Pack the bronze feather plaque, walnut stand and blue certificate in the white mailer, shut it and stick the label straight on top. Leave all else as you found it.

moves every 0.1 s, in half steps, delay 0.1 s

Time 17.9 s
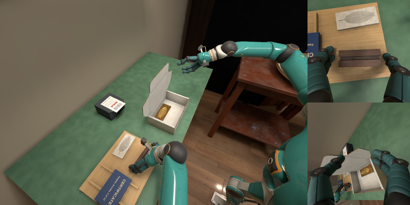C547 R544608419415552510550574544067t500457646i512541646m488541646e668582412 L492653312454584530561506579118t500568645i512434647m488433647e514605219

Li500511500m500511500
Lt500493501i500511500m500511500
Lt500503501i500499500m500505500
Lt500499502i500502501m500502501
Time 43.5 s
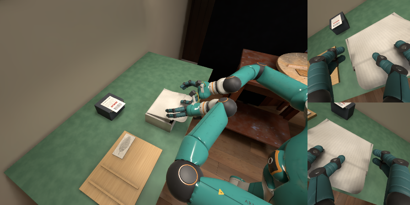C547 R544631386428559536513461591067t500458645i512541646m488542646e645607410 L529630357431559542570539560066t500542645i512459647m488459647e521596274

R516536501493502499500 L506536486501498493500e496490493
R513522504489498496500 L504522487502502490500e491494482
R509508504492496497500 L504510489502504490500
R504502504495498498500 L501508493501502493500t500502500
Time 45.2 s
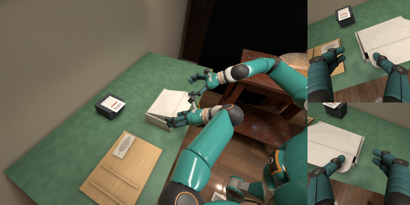C547 R555625396428564528519480596067t500458645i512541646m488542646e662600413 L526623343438564545570520568068t500543645i512459647m488459647e516589258

R497476521467514510500 L482476496528484479500
R497476521467514510500 L479476495527486478500
R497476524467514510500 L479474495527486478500
R496476522467514510500 L482476496527486478500
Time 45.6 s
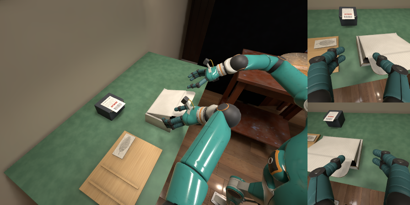C547 R554619401426564519530506595067t500458645i512541646m488542646e666599413 L522618342443564551563494577067t500543645i512459647m488459647e514591250

R497478521468514512500 L482476496527486478500
R497478521468514512500 L482476496525484478500
R496476522467514510500 L482476496526484480500
R496476522467514510500 L481476494528486479500
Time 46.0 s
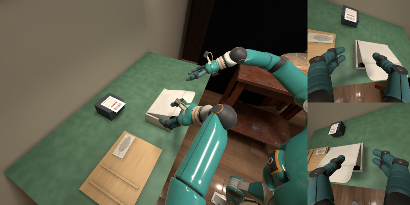C547 R553614405422562512539532587067t500458645i512541646m488542646e669599413 L518613341448563558551468580067t500543645i512459647m488459647e513593244

R497480521469514509500 L482478496526488480500e498504470
R498482519473512509500e506496499 L485480496522488482500
R500486513481508507500 L489484496516490487500
R499490507488504504500 L494490496510494493500
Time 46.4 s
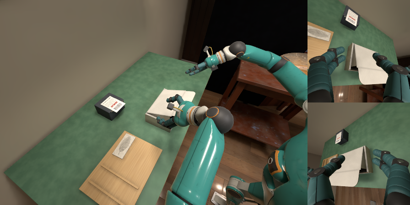C547 R552609410419559506544553573067t500458645i512541646m488542646e670599413 L515608341451558564537447576067t500543645i512459647m488459647e512594238

R499498503494502501500 L497496499504498496500
hold
R500500500
hold
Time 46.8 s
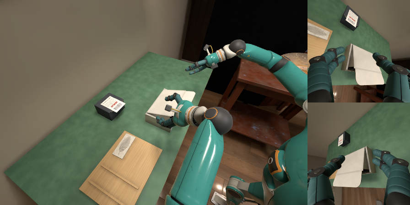C547 R552608411418557504545558568067t500458645i512541646m488542646e670598413 L514606340451557566532442575067t500543645i512459647m488459647e512595236

hold
R500502500501496502500 L502504499501504502500
R502506499502492504500 L502506499502508504500
R504510498501484506500 L504510498504516504500
R504514496502476508500 L505512497508524507500
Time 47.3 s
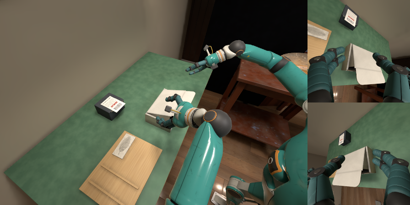C547 R552609410417556501540558571067t500458645i512541646m488542646e671599413 L514607340453556568536442573067t500543645i512459647m488459647e512595235

R507518496504470512500 L505516497509530509500
R506518495503468514500 L505518497509534509500
R505518497502466513500 L507518496509534509500
R505518497504466512500 L507518496509534509500
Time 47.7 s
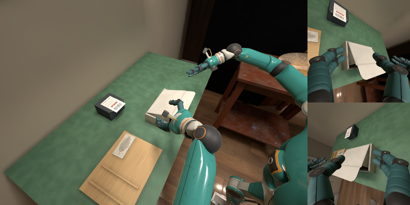C547 R554612409414548483518560578067t500458645i512541646m488542646e675604412 L516610340467549581555440558067t500543645i512459647m488459647e513599224

R504520496505466513500 L508520498509536509500
R504520496503466514500 L508520498512534510500
R504520496502466513500 L507520496512534510500
R504520496504466512500 L507520496509534509500
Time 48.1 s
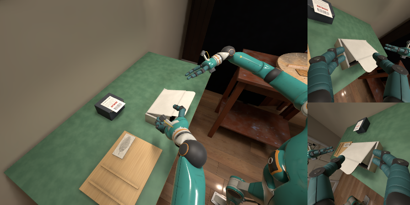C547 R555615408416541465495559581067t500458645i512541646m488542646e672615411 L518614340484542589570441540067t500543645i512459647m488459647e516601214

R504518496505468513500 L508516498509534509500
R504516496504468512500 L506516499509534509500
R504516496503470510500 L504514498509530509500
R502516495503472510500 L502514499508526507500
